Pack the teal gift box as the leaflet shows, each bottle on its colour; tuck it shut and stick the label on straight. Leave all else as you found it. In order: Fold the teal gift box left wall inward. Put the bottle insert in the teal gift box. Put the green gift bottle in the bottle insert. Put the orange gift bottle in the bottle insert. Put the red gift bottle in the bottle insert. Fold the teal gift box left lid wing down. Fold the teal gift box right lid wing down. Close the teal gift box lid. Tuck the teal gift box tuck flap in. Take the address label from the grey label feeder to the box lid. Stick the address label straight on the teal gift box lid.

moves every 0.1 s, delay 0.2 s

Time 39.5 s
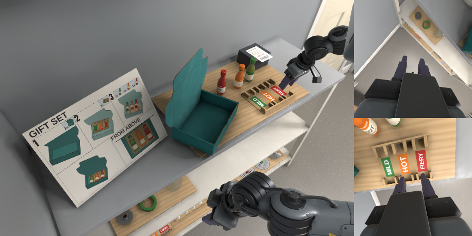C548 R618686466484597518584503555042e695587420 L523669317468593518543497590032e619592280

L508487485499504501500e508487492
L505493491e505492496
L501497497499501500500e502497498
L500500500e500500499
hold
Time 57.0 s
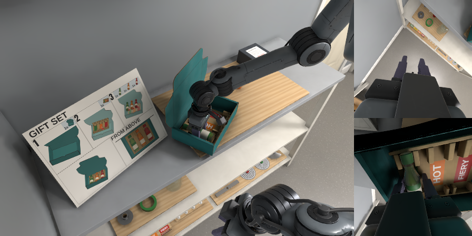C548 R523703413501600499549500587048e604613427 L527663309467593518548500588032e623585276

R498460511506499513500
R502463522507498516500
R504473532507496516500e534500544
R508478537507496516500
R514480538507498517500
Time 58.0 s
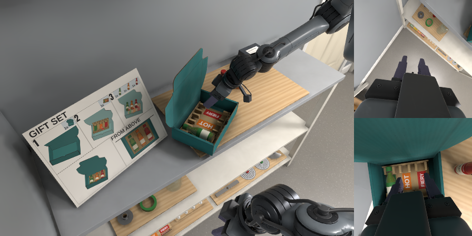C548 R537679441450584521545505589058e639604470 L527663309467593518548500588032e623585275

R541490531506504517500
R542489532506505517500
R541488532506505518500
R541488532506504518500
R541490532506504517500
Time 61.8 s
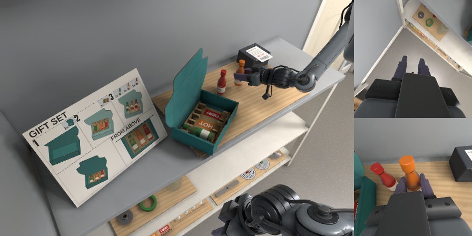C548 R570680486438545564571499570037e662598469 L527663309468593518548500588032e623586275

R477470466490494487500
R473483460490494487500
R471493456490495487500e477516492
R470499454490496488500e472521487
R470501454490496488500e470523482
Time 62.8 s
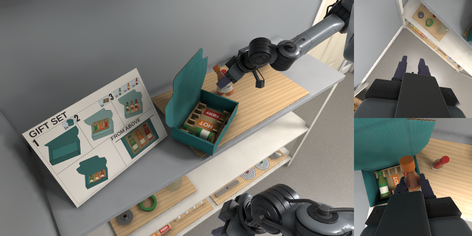C548 R541666442463588528555497583037e641611457 L527663309467593518548500588032e623586276

R482532468491496489500
R491521482494498493500
R498507494
R501500501
hold
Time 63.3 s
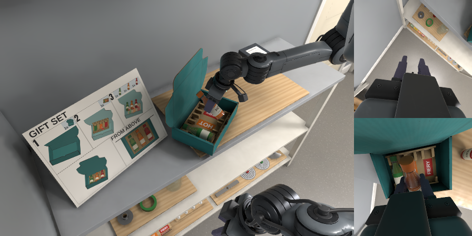C548 R532679426479597512549500587037e631617434 L526663309467593518548500588032e623586275

hold
hold
hold
R497517502497499494506
R495534503494499488500
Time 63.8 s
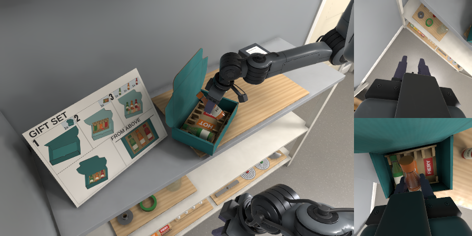C548 R532679426479597512549500587037e632617434 L527663309467593518548500588032e623586275

R496535500492500488500
R498528501493500489500
R501523501496500492500
R500519500498500495500
R501516500
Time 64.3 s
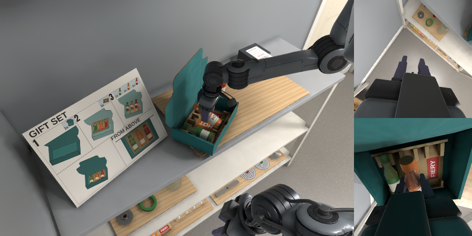C548 R531696427499600500549500587037e618617422 L527663309467593518548500588032e623586276

R500512500499500499500
R501513500
R501512500501500501510
R501508500
hold
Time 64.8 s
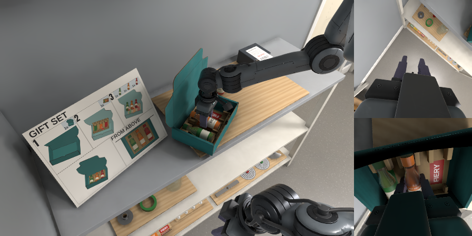C548 R530702427503600499549500587037e613616421 L527663309467593518548500588032e623586276

hold
hold
hold
R500479503503500506511
R500458507506500512500
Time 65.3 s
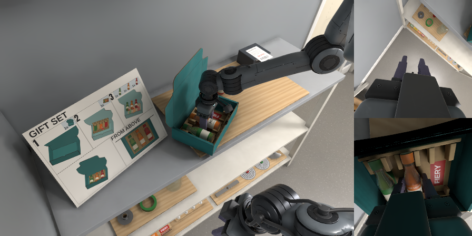C548 R531703427502600499549500587047e614616421 L527663309467593518548500588032e623586275

R506453513508500514500
R510455518508500515500
R513457522508499516500
R514459523508499516500
R516464526508499515500
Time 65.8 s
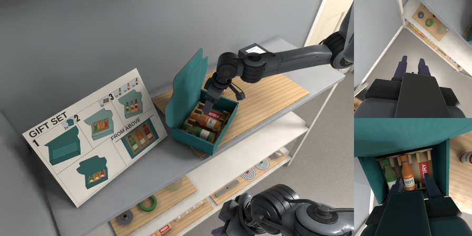C548 R534679435475596513548501588058e637617433 L527663309468593518548500588032e623586275

R518472530508499515500
R522481535509500516500
R525489538509500516500
R527493541509499516500e547473523
R527496541508499516500e542470523
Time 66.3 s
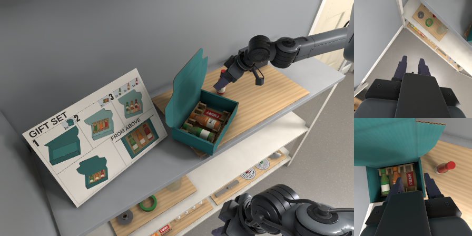C548 R545666452449581527547501588058e661608447 L527663309468593518548500588032e623586275

R525501537508499516500e533473518
R522508532508499516500
R516519524508500516500
R509528516509500516500
R503538507509500516500
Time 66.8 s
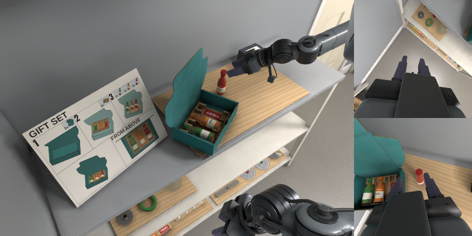C548 R558669471427557537546501589058e677597455 L527663309468593518548500588032e623586275

R500540502508499514500
R499525499504499509500
hold
hold
hold
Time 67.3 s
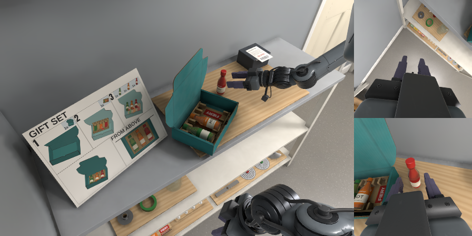C548 R559683473417537541545501590058e670604446 L527663309467593518548500588032e623585276

hold
hold
hold
R491514504
R481526509
R475521511
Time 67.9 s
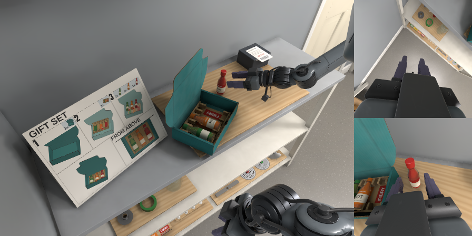C548 R558686474417538541545500589058e668606445 L527663309468593518548500588032e623586276

R478511511
R488505507
hold
hold
R501500500501500500477
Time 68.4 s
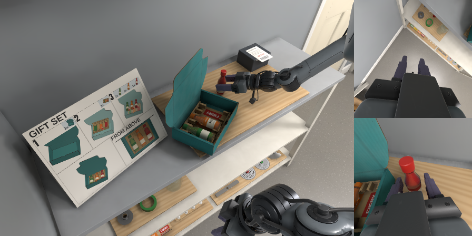C548 R549692478417537541545501589058e658610445 L527663309467593518548500588032e623586276

hold
hold
hold
hold
hold
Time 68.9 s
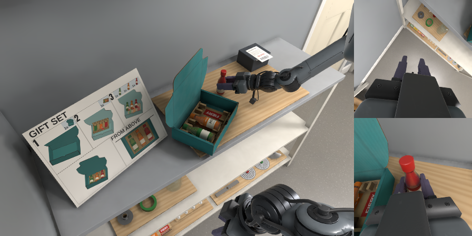C548 R549692478417537542545500589038e658610445 L527663309467593518548500588032e623586276

R500500500500500500497
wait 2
R499480497498500496490
R497462492495500492490
R497459489493501488490e523484519
R496465485492501485500
R495468481492501484500
R495471480492501484500
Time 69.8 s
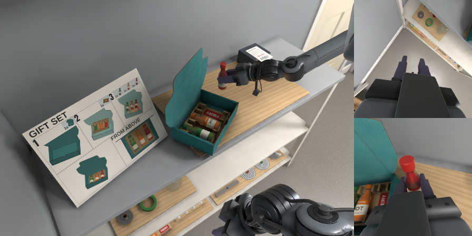C548 R548676473426555538546501589037e667604452 L527663309467593518548500588032e623586275

R494477477491500484500
R492484474491500484500
R491494469492501483500
R490504465491501483500
R490513466491501484500
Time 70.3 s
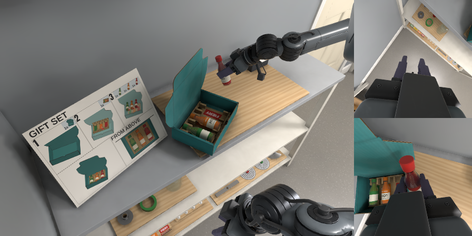C548 R545666461445579528547501588037e662607451 L527663309467593518548500588032e623586275

R491521469491501484500
R493526470491501483500
R494527473492501484500
R496516484495501491500
R499505495498500497500
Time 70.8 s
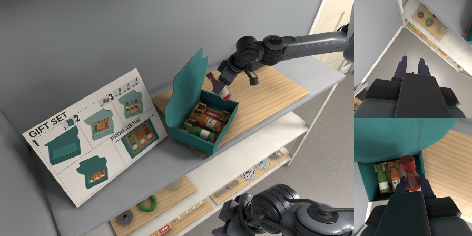C548 R541676443474595514549500587037e643616436 L527663309467593518548500588032e623586276

hold
hold
hold
hold
hold
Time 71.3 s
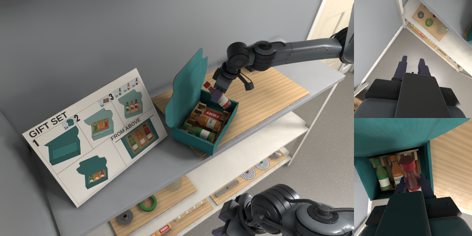C548 R540679441479597512549500587037e642616434 L527663309467593518548500588032e623586275

R497517502497500494506
R495534503494500488500
R495535500493500488500
R499528500494500489500
R501523500495500492500
R500519500497500495500
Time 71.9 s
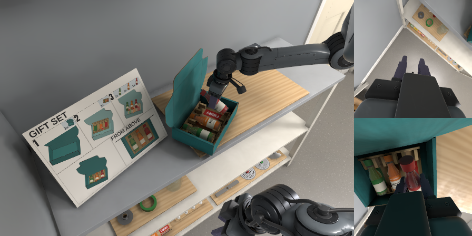C548 R539693441497600502549500587037e628618427 L527663309467593518548500588032e623586275

R500515500499500497500
R500512501
R501512500
R501512500500500501510
hold
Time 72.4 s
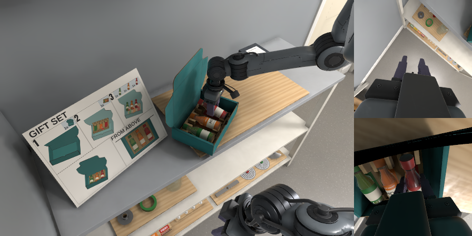C548 R538701442502600499549500587038e622617427 L526663309467593518548500588032e623586276

R500502500
hold
hold
hold
hold
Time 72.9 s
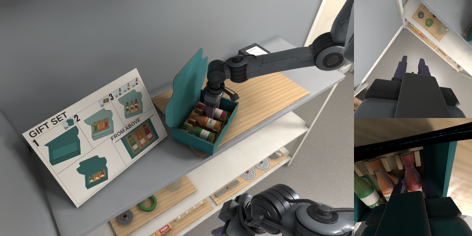C548 R539704441502600499549500587047e621617427 L527663309467593518548500588032e623586275

hold
R501478503504500506497 L492500521502505502468
R503456507507499512500 L483500541503510503500
R511452514507496514500 L481500549503511503500
R516457519506494514500 L481499549503511503500
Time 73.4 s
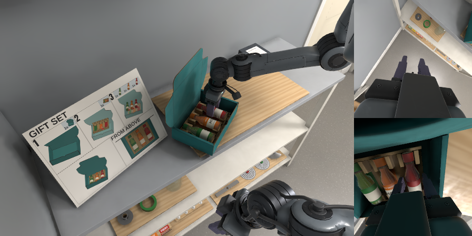C548 R539694443492600504548500588047e631617428 L523663318467592522554499584030e619590277

R517464523506493515500 L482499548503512503500
R514472525506492515497 L481500547503512503500
R509483526506491516500 L481500548503512503500
R505494527505491516497e525493496 L482499548503512503500
R503502527504491516500e517494501 L482499547504511503500
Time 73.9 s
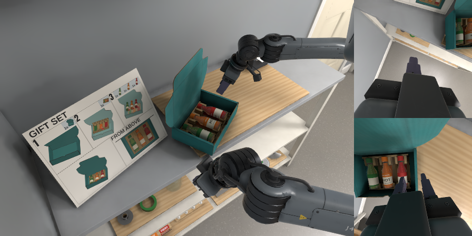C548 R547676455463592512535501594041e654614427 L513663345468588535572499570000e604603282

R500507527503490516497 L481499547504511503500
R500507526502489515500 L481499548503512503500
R501502527502489513497 L482499548503512503500
R504489526502487508500 L482499547504511503500
R508476522502485502497 L483500544503511502500
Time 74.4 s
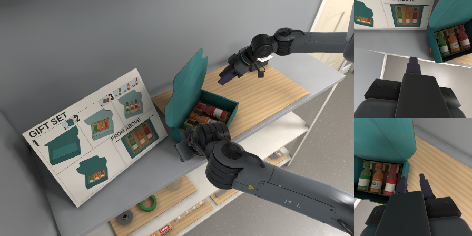C548 R547678470437577507515503599032e661611433 L502663372472584547586499552000e585613293

R509465517502485495500 L490499527502507501500
R510462510502487490497 L497499508501502501500
R508477504501492492500
R503493502500497497497
hold
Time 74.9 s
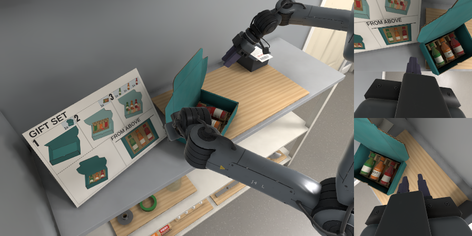C548 R552663478442582495491500600026e662607452 L498662384476582552591500542000e576615299

R500500500500500500497
R500500500
R500500500500500500497
hold
R500500500500500500497
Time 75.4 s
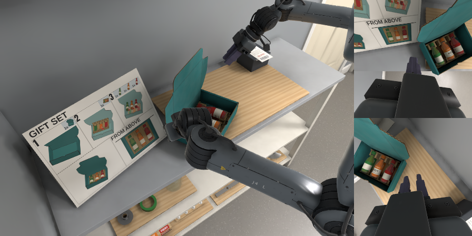C548 R552663478443582495491500600017e662606452 L498662384475582552591500542000e576615299

hold
R499500500500500500497
hold
R500500500500500500497
hold
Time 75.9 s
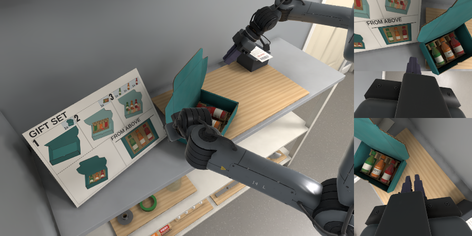C548 R552663478443582495491500600011e662607453 L498662384475582552591500542000e576615299

R500500500500500500497
hold
L499500501
R488496503499497504500 L491496510504503501500e493502508
R472490508498493510500 L480490522510507504500e482503513
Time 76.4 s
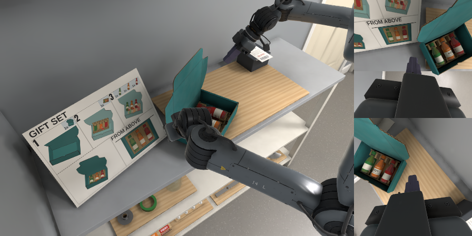C548 R552663478443582495491500600000e662607452 L498662384475582552591500542000e576615299

R462486512498491514500 L472486530514510505500e473503514
R461486510497491515500 L472486530514510505500
R468493501498493512500 L483493528511508504500
R476503490499495507500 L496503527507505502500
R492507482 L511507517503502501500
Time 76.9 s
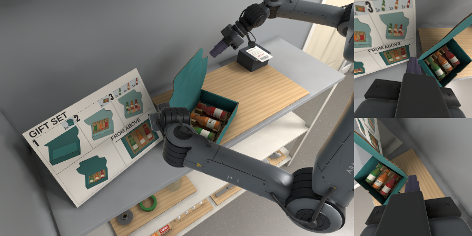C548 R534657482427566482476500597000e650608458 L486657399480566572596500528000e564617307

R508504482500500501500 L520504503
R517504481 L526504495
R518506479 L527506496
R515507477 L528506500
R514507474 L530507503
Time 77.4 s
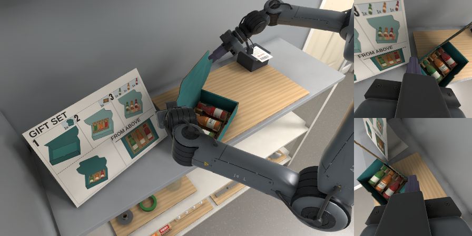C548 R537659473426564482475499597000e655609452 L495659400479564574596501526000e571617305

R510506472 L528505503
R507505473 L526504504e523498500
R506506475 L525506506e522497502
R506509476 L525508507
R510512480 L523512501
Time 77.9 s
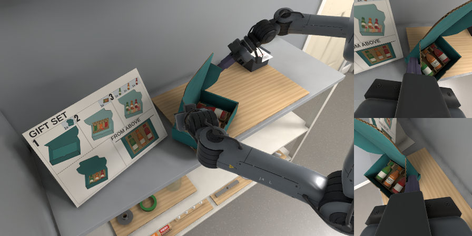C548 R543662460426565481475500597000e662609443 L509662402480564574596500526000e584616303

R514515485 L522515495
R516518488 L520518492
R515519490 L517520492
R514521491e506499489 L515521492
R513522492e504500490 L514523492
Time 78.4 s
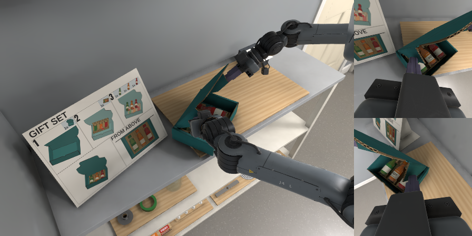C548 R550670453426564481475500597000e668608436 L519670400480564574597500526000e592613300

R512523493e502500493 L512523493
R510523494e500500495 L510523494
R507517496e499501497 L507516497
L503507499
hold
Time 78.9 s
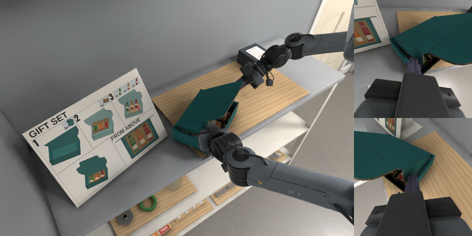C548 R555682450426564481475500597000e669608432 L524682396480564574597500526000e594612299

hold
hold
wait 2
L480498498492500498500
L461495498485499496500
R498500499 L458486503482499495500
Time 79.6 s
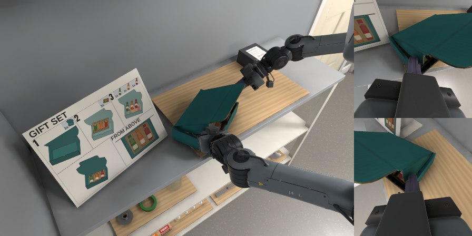C548 R556682449426564481475500597000e669608432 L522682396481568571597500526000e592613299

L471480508481499494500
L484473515481499495500e475506534
L494472523481500495500
L502487534482500494500
L507503540482500495500
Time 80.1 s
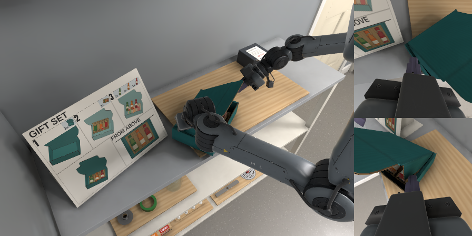C548 R556682449426564481475500597000e669608432 L508670402488589543596500527000e575617315

L512514533485500496500
R503501500500499499500 L513518521489500497500
R521502499502499492500 L512517508494500498500
R539503496504499485500 L509514500
R544505483504499483500 L509515495
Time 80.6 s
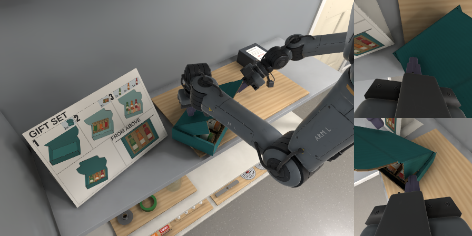C548 R559682450429568481474500597000e671606433 L513676417494598521596500527000e561616328

R539506470505499484500 L508516496
R531507461505500484500 L506515497
R523507457505500483500 L506516497
R505506459505500483500 L505516497
R490506461505500483500 L504515498
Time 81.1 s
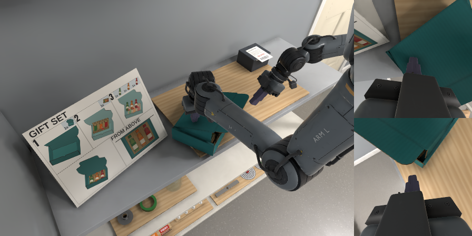C548 R578686433455588487473500596000e682600423 L517684415494598520596500528000e560616325

R480505463505500482500 L503510498
R479505462505500481500 L502504499
R479505463505500482500
R481504467505500483500
R482502484504500487500
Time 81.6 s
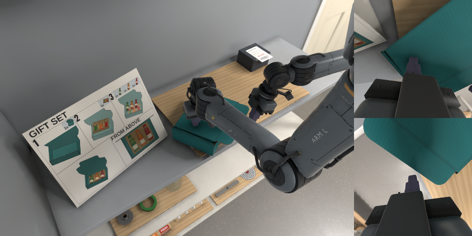C548 R569689412487599496473500596000e663611426 L518688415494598521596500528000e560616325

R483502501502500493500
R490507506
R493510504
R495513502
R495514502
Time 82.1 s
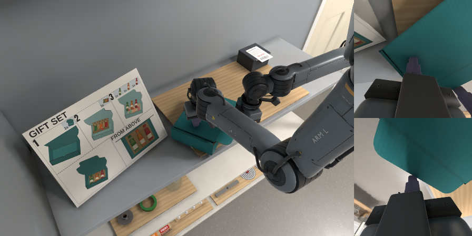C548 R563693409501600500473500596000e648616428 L518688414494598520596500527000e560616324

R495514502
R494513502 L498498503
R495509502 L492493513
L484489526499500500500
L479493535
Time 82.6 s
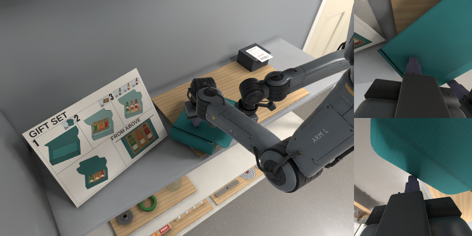C548 R562698409500600500473500596000e646616426 L517687417495598521596500527000e559616327

L477499539498500500500
L477502541
L478504541499500500500
L484516529
L491524517
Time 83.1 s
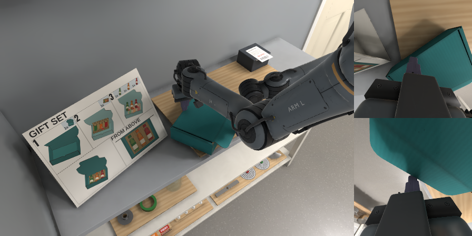C548 R562698409500600500473500596000e646616426 L505687438495598517596500527000e545606351

L501518503500500500500
R498501501 L507506496
R495503502 L506501495
R491505505
R487504507
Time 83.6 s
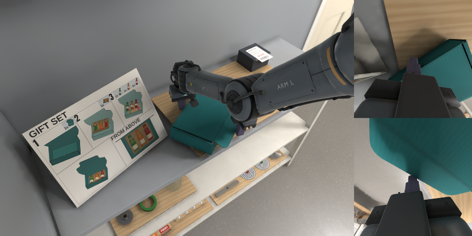C548 R561699410500600500473500596000e645616426 L506694441495598517596500528000e543602358

R485501508499500503500
R485496508499501506500
R484491508499501508500
R484487508498500509500 L505502498
R486484507498500509500
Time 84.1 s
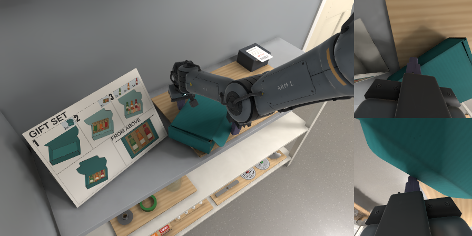C548 R556699412496600498473500596000e644616424 L504693442494598518596501528000e543601358

R487483507498501509500
R487484507498501509500
R484487508498500509500
R484491509498500507500 L502500500
R489495506499500505500 L497500502
